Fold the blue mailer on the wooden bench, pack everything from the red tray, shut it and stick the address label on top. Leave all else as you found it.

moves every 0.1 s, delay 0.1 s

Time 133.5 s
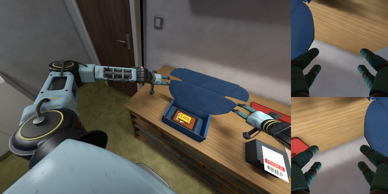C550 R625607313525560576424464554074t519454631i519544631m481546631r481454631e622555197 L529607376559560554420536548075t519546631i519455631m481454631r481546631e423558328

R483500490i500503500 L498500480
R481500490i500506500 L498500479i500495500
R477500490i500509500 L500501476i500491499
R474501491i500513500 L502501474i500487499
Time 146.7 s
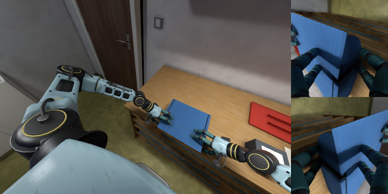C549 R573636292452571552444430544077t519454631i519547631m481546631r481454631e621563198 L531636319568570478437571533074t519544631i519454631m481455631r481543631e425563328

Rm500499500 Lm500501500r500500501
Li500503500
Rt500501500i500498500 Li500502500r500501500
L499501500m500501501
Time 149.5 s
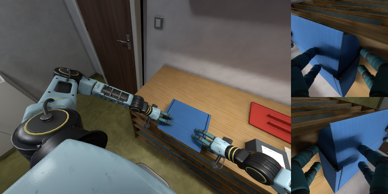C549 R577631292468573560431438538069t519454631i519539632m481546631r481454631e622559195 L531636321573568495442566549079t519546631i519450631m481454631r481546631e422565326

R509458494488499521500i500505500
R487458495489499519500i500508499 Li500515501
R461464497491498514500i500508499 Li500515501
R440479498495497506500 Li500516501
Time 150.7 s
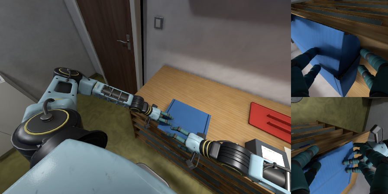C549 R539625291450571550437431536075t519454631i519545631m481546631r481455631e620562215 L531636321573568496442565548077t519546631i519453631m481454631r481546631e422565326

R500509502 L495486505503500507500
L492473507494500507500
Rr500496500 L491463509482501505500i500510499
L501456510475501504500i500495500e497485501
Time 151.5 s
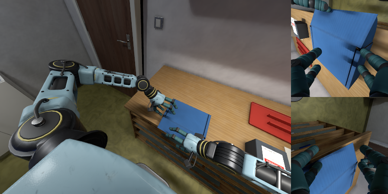C549 R539627291451571550437431536075t519454631i519545631m481546631r481456631e620563215 L538615326564572473435569531074t519546631i519456632m481454631r481546631e430558330

Rr500493500 L572496495499509500500e574506518
L571500493500510500500e576506511
Rr500492500 L568503493501509500500e573509503
L554508494501507499500e560510498
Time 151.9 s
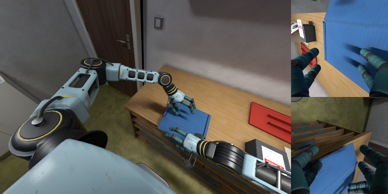C549 R539627291451571550437431536075t519454631i519545631m481546631r481456631e620563215 L559615324560572465438569536076t519546631i519454631m481454631r481546631e449559335

Rr500491500 L532516496
R500505502 L512519498501501499500
R501512507r500490500
R503518512
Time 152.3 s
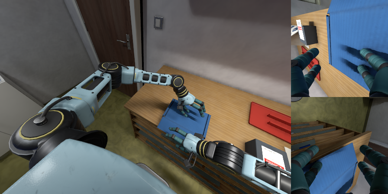C549 R539628292451571550437431535075t519454631i519545631m481546631r481455632e619564216 L571619323558572462440569539074t519544631i519454631m481454631r481544631e464563334

R505521515r500491499 L499505500
R507519518 Lt500503500
R508517520 Lt500504500r500504500
R509514521 Lt500505500r500505500
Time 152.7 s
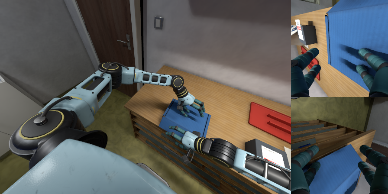C549 R541635297451571550437431536075t519454631i519545631m481546631r481452631e618566220 L571619324558572463440569540073t518543631i519454631m481454631r481543631e465563335

R510510521r500495499 Lr500506500
R510506518 Lt500506500
R509503515r500497500e498491511 Lr500507499
R507502511r500498500e498493509 Lt500507500
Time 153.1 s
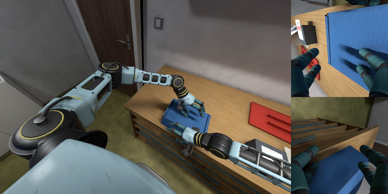C549 R544637303450571549437431536075t519454631i519545631m481546631r481450631e617564225 L571619323558572463440569540074t518543631i519454631m481454631r481543631e465563335

R505501508r500499500e499494506 Lr500508499
Rr500500501 Lt500508500r500508499
Rr500501500 Lr500508499
Lr500508499
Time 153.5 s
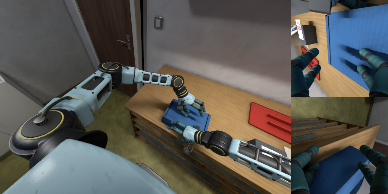C549 R545637305450571550437431536075t519454631i519545631m481546631r481451631e617563226 L571619324558572462440569540075t518544631i519454631m481454631r481545631e465563335

Rr500502500 Lt500508499
Lt501509499r500508500
Rr500502501
R499498497r500503501 Lr500508500
R495495487
R498485479r500504500 L498499501t500509499r500509499
R507472475501499500500r500502500 L496488502
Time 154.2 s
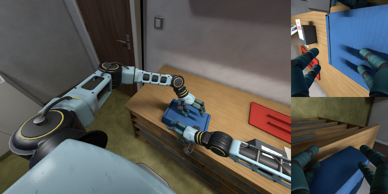C549 R544637303450571550437431536075t519454631i519545631m481546631r481453631e617563225 L571619323558572463440569540075t519545631i519454631m481454631r481545631e465563334

R519459475 L483479502502500503500t500509499
R525452476r500499500 L463476500506500509500t500503500r500502500
R529451475498500498500 L444478496510500515500t500495501r500495501
R532455474494500494500 L432481494513500519500t500493501r500494501
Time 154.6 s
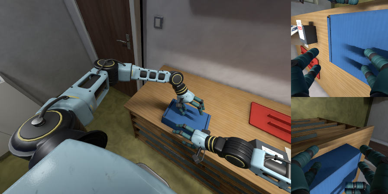C550 R551623293451571550437431535075t519454631i519545631m481546631r481454631e621553207 L563613323554577466435564542083t519553631i519454631m481454631r481553630e456556335

R536461472487499488500 L427484494514500521500r500495500e462463497
R540469470480498482500e498472480 L425486495514500523500r500497500e464467495
R543475468476498477500e497470494 L425486496513500523500e466471491
R545478468474499474500 L425486496514500524500
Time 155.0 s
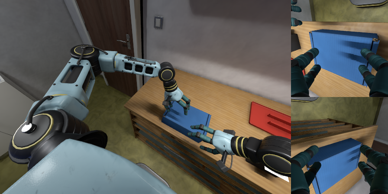C549 R562611285460582541429444543076t519454631i519546631m481546631r481454631e621546198 L541607322537590478424543549077t519547631i519454631m481454631r481547631e445546335

R546480468473499473500 L424487495514500524500
R546479467472499472500 L425486494514500524500
R538482473477499477500 L439488495511500520500
R523489484485500485500 L462493497507500513500
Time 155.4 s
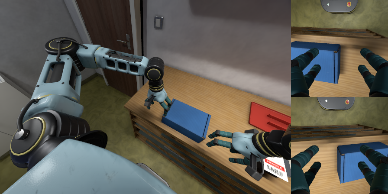C549 R581604272491599509417488554076t519454631i519546631m481546631r481454631e620536200 L512603321509600496416509554077t519546631i519454631m481454631r481547631e430540330

hold
R503499498
hold
hold
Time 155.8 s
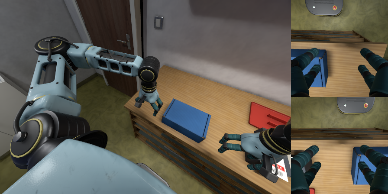C550 R585602269500600500416500554076t519454631i519546631m481546631r481454631e620535201 L505602320501600500416500554077t519546631i519454631m481454631r481547631e429539329

hold
B500501499
B503505489
B507511471
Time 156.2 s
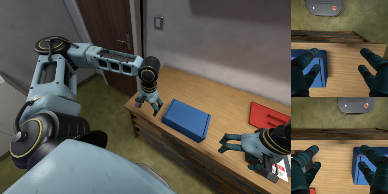C549 R585602269500600500416500554076t519454631i519546631m481546631r481454631e619534201 L505602321500600500416500554077t519546631i519454631m481454631r481547631e430539331

B511517455
B513520450
B511518456
B507511473
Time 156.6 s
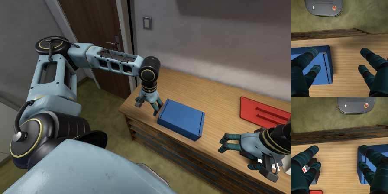C549 R585602269500600500416500554076t519454631i519546631m481546631r481454631e619535202 L505602321500600500416500554077t519546631i519454631m481454631r481547631e430539330

hold
hold
hold
hold
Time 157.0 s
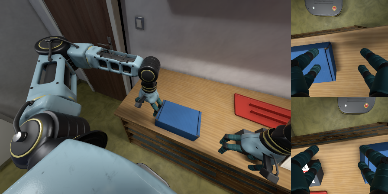C549 R585602269500600500416500554076t519454631i519546631m481546631r481454631e620535201 L505602320500600500416500554077t519546631i519454631m481454631r481547631e429539329

hold
hold
hold
hold
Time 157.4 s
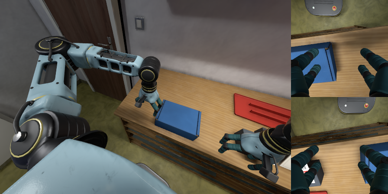C550 R585602269500600500416500554076t519454631i519546631m481546631r481454631e620534201 L505602320500600500416500554077t519546631i519454631m481454631r481547631e430539329

hold
hold
hold
hold
Rt500497501i500503501m500503501r500497501
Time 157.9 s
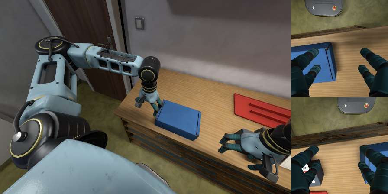C549 R585602269500600500416500554076t519454631i519546631m481546631r481454631e620534202 L505602320500600500416500554077t519546631i519454631m481454631r481547631e430539329

Rt500491501i500510501m500510501r500491501
Rt500485500i500514501m500516500r500485500
Rt500485499i500514500m500517499r500485499
Ri500512499r500488499
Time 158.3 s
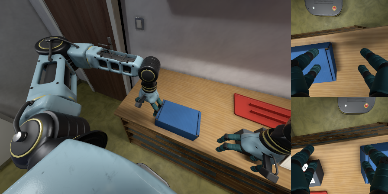C549 R585602269500600500416500554103t518439632i519559632m481560632r481441632e620535202 L505602320500600500416500554077t519546631i519454631m481454631r481547631e430539329

Rt500495499
Rt500498500
hold
R503500498502501501500t500506500i500494500m500493500r500506500
R523505494510508504500t500512500i500488500m500487500r500512500
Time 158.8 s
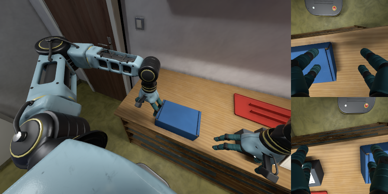C549 R585602269500600500416500554112t518434631i519566631m481566631r481434631e620535201 L505602320500600500416500554077t519546631i519454631m481454631r481547631e430539329

R545510489520517507500t500511500i500488500m500488500
R558513485526523510500t500511500i500489500m500488500r500510500
R559514482528526511500t500511500i500489500m500488500r500511500
R548514482528527511500t500511500i500489500m500488500r500511500
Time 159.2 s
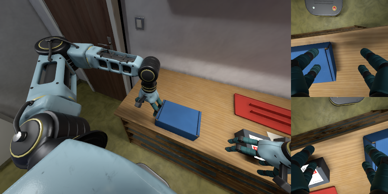C549 R600605266493597523429479567087t519449631i519552631m481551631r481447632e616549175 L505602320500600500416500554077t519546631i519454631m481454631r481547631e429539329

R536513482527528510500t500511500i500489500m500488500r500510500
R527512483527529510500t500511500i500489500m500488500r500510500e453538443
R525511483526529511500t500511500i500489500m500488500r500511500e450536451
R524512483526529511500t500512500i500489500m500488500r500511500e449531459
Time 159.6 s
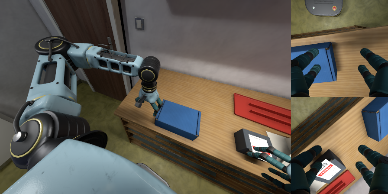C549 R613609261494583555458447574060t519463631i519539631m481537631r481459632e601563153 L505602321500600500416500554077t519546631i519454631m481454631r481547631e429539330

R524512482526528512500t500512500i500488500m500488500r500511500e452520466
R523513482526528512500t500512500i500488500m500488500r500512500e455515473
R523513483526527511500t500506500i500489500m500495500r500513500e461510479
R520514488523522508500t500504500i500494500m500495500r500506500e472511488
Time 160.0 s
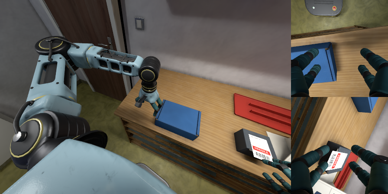C549 R621613257504565576488424564036t519476632i519528632m481525631r481470632e589568145 L505602321500600500416500554077t519546631i519454631m481454631r481547631e430539330

R518517492520516504500i500498499m500499499r500503499e479517495
R515519496517511501500t500505498i500494498m500493498r500505498e479531502
R513519499517508500500t500501500i500498500m500498500r500503500e488525504
R509515499512506500500r500502500e496514504
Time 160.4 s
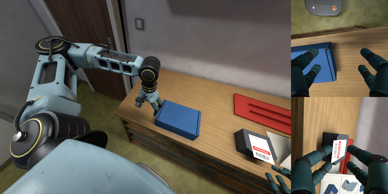C549 R629619254519542589507409541022t519481631i519520630m481520630r481479631e578577143 L505602321500600500416500554077t519546631i519454631m481454631r481547631e430539330

R506509498506504500500e503501502
Rt500499500e502498500
hold
R499500499
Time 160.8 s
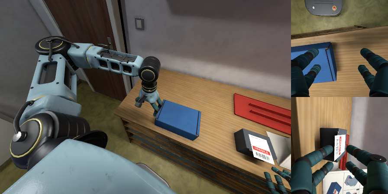C549 R631622254523534591508406533024t519480631i519520631m481520631r481480631e579578143 L505602321500600500416500554077t519546631i519454631m481454631r481547631e430539330

hold
hold
R502505505496500501500e524481504
R505513513489500502500e552460515
R507519521486500503500
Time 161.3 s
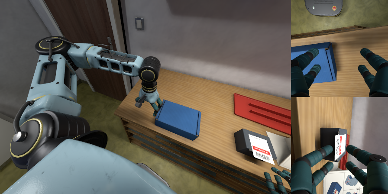C549 R631623255522537590509407535024t519480631i519520631m481520631r481480631e586572145 L505602321500600500416500554077t519546631i519454631m481454631r481547631e430539330

R508519524487500503500
R508513524492500502500
R507507521
R506502519
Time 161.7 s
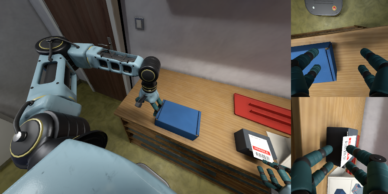C549 R634629263521549585512413548024t519480631i519520631m481520631r481480631e603561155 L505602321500600500416500554077t519546631i519454631m481454631r481547631e429539330

R507501516
R505500512
R503500507
hold
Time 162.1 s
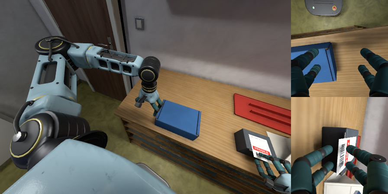C549 R637630268521550584512413548024t519480631i519520631m481520631r481480631e608560161 L505602321500600500416500554077t519546631i519454631m481454631r481547631e430539330

hold
hold
Rt500503500i500497500m500498500r500502500
Rt500505500i500494500m500495500r500505500
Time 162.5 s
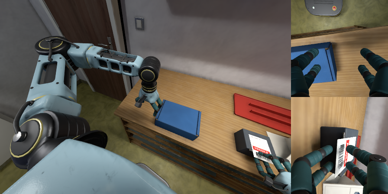C549 R637630269521550584512413548024t519480631i519520631m481520631r481480631e608560161 L505602321500600500416500554077t519546631i519454631m481454631r481547631e430539330

Rt500505500m500495500
Rt500505500i500494500m500495500r500505500
Rt500505500i500494500m500495500r500505500
Rt500505500i500494500m500495500r500505500
